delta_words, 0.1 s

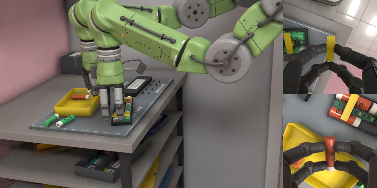R -157 366 1115, 3 98 19, 41 16 -90, 11, tips 18 -13 130, 18 14 130, -18 14 130, -18 -13 130. L -90 363 904, 0 100 0, 0 0 -100, 6, tips 18 11 145, 18 -10 146, -18 -5 145, -18 3 145. Base. Camera 425, -2 32 95, 100 5 0

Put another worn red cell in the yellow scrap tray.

R left 22 down 4 away 17 tipaway 3 cw 16 tipleft 3 close 11t501513491i500480488m500480487r500519488 L right 0 tipaway 0 close 6t500464475i500551453m500548454r500452453 B500500500
